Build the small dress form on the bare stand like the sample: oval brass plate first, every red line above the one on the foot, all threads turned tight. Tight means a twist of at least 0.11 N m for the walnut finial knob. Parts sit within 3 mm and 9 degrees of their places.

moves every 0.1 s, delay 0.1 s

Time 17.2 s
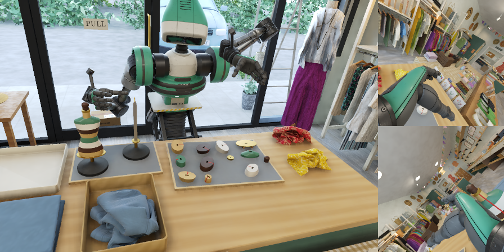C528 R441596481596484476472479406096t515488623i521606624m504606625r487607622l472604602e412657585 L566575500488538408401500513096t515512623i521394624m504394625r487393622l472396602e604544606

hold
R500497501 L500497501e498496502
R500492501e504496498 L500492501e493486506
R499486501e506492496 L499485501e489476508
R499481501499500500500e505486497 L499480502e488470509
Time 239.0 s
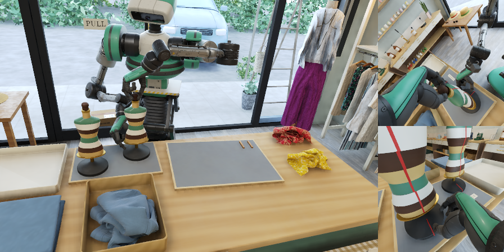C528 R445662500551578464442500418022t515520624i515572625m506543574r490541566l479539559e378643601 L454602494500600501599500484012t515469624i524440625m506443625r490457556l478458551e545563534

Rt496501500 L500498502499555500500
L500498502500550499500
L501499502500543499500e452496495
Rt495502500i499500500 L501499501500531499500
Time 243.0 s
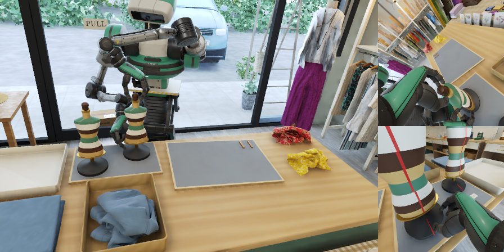C528 R445662501551578464443500418021t516521625i515572625m506543574r490541566l479539559e378642601 L455602494500600500401500487033t515477624i524429626m506429625r490460566l478461559e499543536

Lt500499500i500502500m500501500
Lt500496500i500506500m500504500
hold
Lt500496500i500506500m500505500
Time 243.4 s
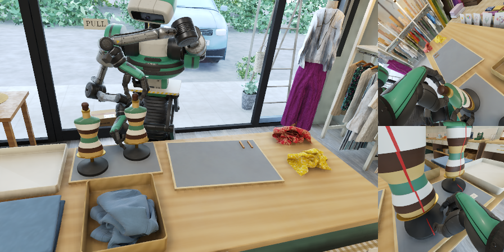C528 R445662501551578464443500418021t516521625i515572625m506543574r490541566l479539559e378642601 L455601494500600500401500488030t515476624i524432626m506431625r490460566l478461559e499543536

Lt500496500i500506500m500505500
Rt495500499 Li500506500m500505500
Lt500497500i500506500m500505500
Lt500496500i499501499m500505500
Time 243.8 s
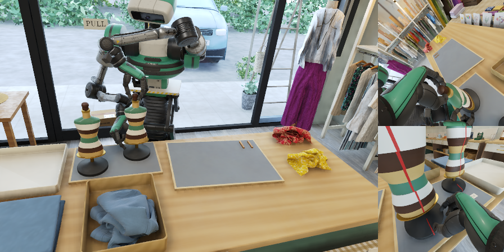C528 R445662501551578464443500418021t516521624i515572625m506543574r490541566l479539559e378642601 L455601494500600500401500488018t515471624i524439626m506437625r490460566l478461559e499543536

Ri499501500 Lt500501500i499500499m500505500
Lt500497499i499505499m500501499
Lt501486496i499511498m500505497r500500498l501499498
Lt502479493i498513496m500508495r500500497
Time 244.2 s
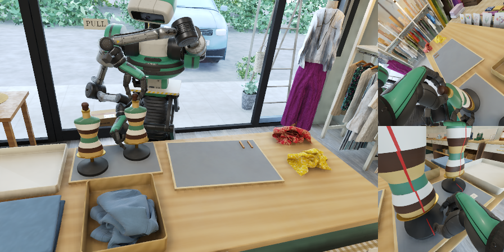C528 R445662501551578464442500418022t515521624i515572625m506543574r490541566l479539559e378642601 L455601494500600500401500488016t515471624i524440626m506440626r490460566l478461559e499543536

Ri500501500 L499500499500501500500l501499497
Rt495501500 L499500499501512500500t502480493i497512495m499509496r500500497e506501498
L499500499500526500500r500500497l500500498
L500500499500539500500t502480493i497513495r500500497l500500498e522485503
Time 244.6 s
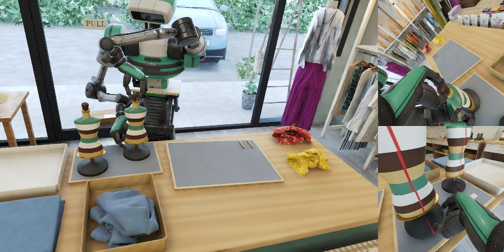C528 R445662501551578464443500418022t516521624i515572625m506543574r490541566l479539559e378642601 L455602494500600500400500495013t515468624i524442626m506440625r490460563l479460556e500543535

L500500499500548500500t502477492i497514495m500511496r500500497l500500498
Rt495501500 L499499499500552500500t502475490i497516494m500512495r500500497l500499498
L499499499500553501500t503474490l500499498
L499499499500553501500r500499498l500499498
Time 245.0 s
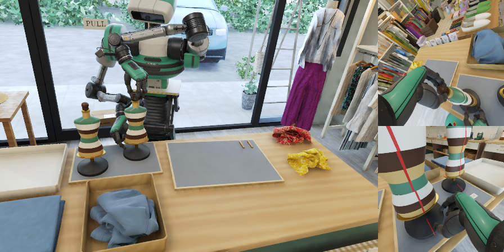C528 R445662501551578464443500418021t516522624i515573625m506543574r490541566l479539559e378642601 L455602494501600501419500558012t515468624i524442626m505441625r490460559l479460554e512537537

L499499499500553500500t503474490l500499498
Rt495500500 L499499499500552500500e549506506
L499499500500552501500r499499499
L499499500500553501500e547517507
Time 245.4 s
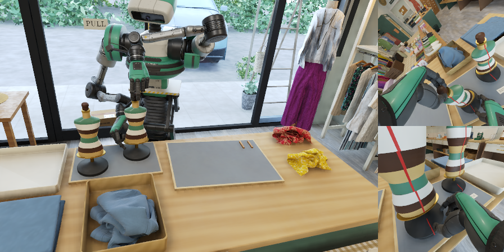C528 R445662501551578464443500418021t516522624i515573625m506543574r490541566l479539559e378642601 L455602494501600500484500599011t515469624i524443626m505441625r491459557l478458551e533538538

L500499500500553500500
L500499500500551500500r500499499
L499499500500548500500
Rt495500500 L500499500501547500500e512524497
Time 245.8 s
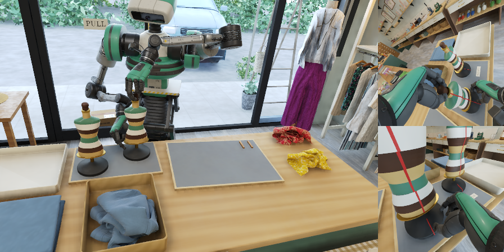C528 R445662501551578464443500418021t515522624i515573625m506543574r490541566l479539559e378642601 L455602494501600500558499581011t515468624i524443626m505441625r490458557l478458551e550547541

Ri500499500 L500499500501547500500e502520494
L500499500500547500500
L500499500500550500500
L500499500500553500500e473522482
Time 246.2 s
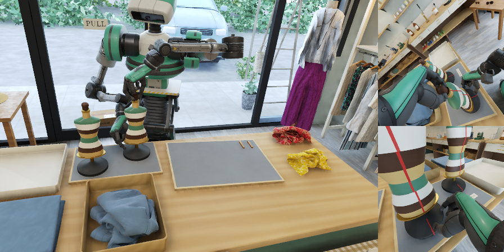C528 R445662501551578464443500418021t516521624i515573625m506543574r490541566l479539559e378642601 L455602494501600500597499525011t515468624i524443626m505441625r490458556l478458551e552557538

L500499500500554500500
Rt495500500 L500499501500554500500
L500499501500553500500e450504486
L501499501499551500500
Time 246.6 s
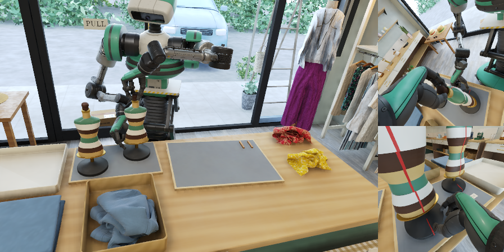C528 R445662501551578465443500418021t516521625i515572625m506543574r490541566l479539559e378642601 L455602494500600501586501449011t515468624i524443626m505441625r490458556l478458551e537566530

L501499501499545499500
L500499501499534499500
L500499501499518499500
hold
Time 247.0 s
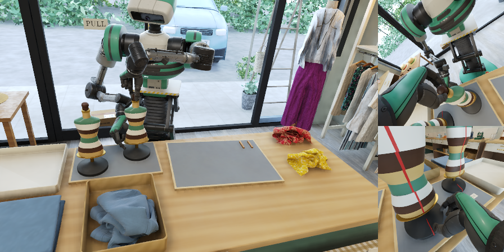C528 R445662501551578465443501418022t516521625i515572625m506543574r490541566l479539559e378642601 L455602494498600501537502407011t515469624i524443626m505442625r490458556l478458551e518566527

hold
hold
hold
L499499500499499499500t501485495i498508497m500506497
L500500500499496499500t500499500i500501500m500501500e504495500
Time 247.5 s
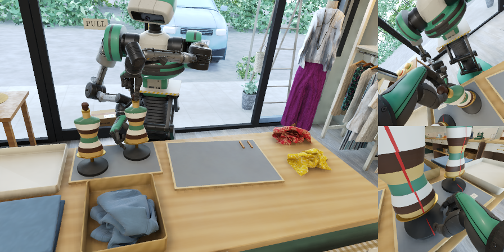C528 R445662501551578465443501418021t516521625i515572625m506543574r490541566l479539559e378642601 L455602494499600501533502405011t515469624i524443626m505442625r490458556l478458551e517566527

L500500500499485499500t500501500i500499500m500499500
L500500500499472499500t500501500i500498500m500498500
R500505500 L500500499500460499500t501501500i500498500m500498500
L500500498500451500500t501501500i500497500m500497500e550498509
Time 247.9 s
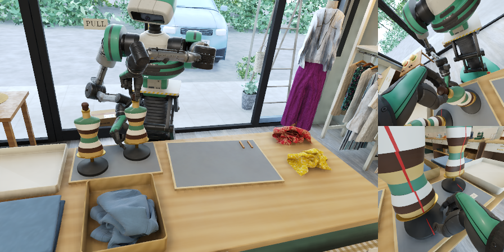C528 R445662501551578465443501418021t516522625i515572625m506543574r490541566l479539559e378643601 L455602495500600500552500415016t514472624i525441626m505440625r490458556l478458551e523566527

L500500499500447500500t501506499i500489499m500492500r500502502l500501501
L501499500500446500500t500508500i499488499m501491500r500502506l500501503e549489518
L500500499500446501500t500505500i499492500m501493500l500501503
L500500499500447501500t500501500m501496500l501502506e531476520
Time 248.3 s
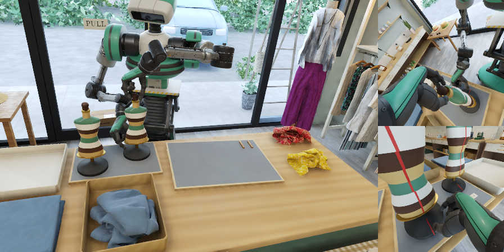C528 R445662501551578465443500418021t516522625i515572625m506543574r490541566l479539559e378642601 L455602495501600501597499474029t515477624i524432625m505433625r490459558l478459552e544563533

L499501499500450501500r500500502
Rt494499499 L499500499499453500500t500499500r500500502l500500503e509464517
L499500499500454500500r500500502l500500502
L500500499500453500500r500500502
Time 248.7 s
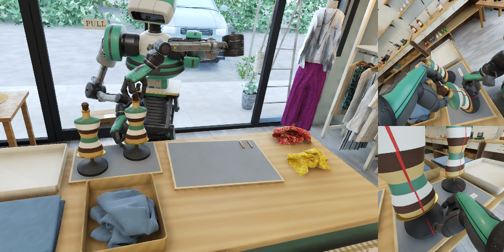C528 R445662501551578464443500418021t516522624i515572625m506543574r490541566l479539559e378642601 L455602494500600501588499547034t515478624i524429626m506429625r490460563l479461558e552552540

R500505500 L500500499500452500500r500500502e479467506
Rt494499500i500501500 L499500499500449500500
L499500499500447500500r500500501
L500500499500446500500e453479497
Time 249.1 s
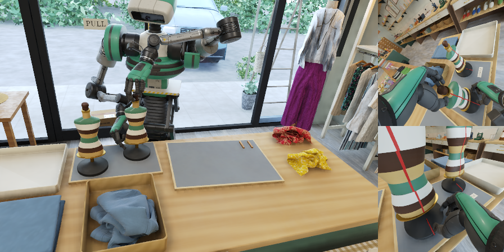C528 R445662501551578464442500418021t516521624i515572625m506543574r490541566l479539559e378642601 L455602494500600501536499593034t515478624i524429626m506429625r490460565l478461559e544538543

L500500499500446499500
L500500499501446499500e447490497
L500501499501446499500
Ri500501501 L500501500501446499500
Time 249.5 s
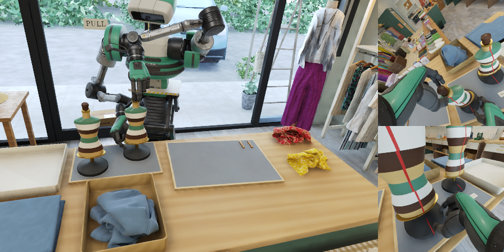C528 R445662501551578464442500418021t516521624i515572625m506543574r490541566l479539559e378642601 L455602494499600500458500591034t515478624i524429626m506429625r490460566l478461559e524531541

L499501501501447500500e455510495
L499501501501447500500
Ri499501500 L500501500501450500500e472530486
L500501500501458500500
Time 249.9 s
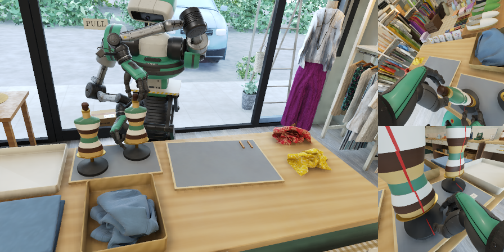C528 R445662501551578464442500418021t516521624i515572626m506543574r490541566l479539559e378642601 L455601494500600499406500533034t515478624i524429626m506429625r490460566l478461559e505535539

L501501499501470500500
Rt494500500i499502500 L500500500501485500500
hold
hold
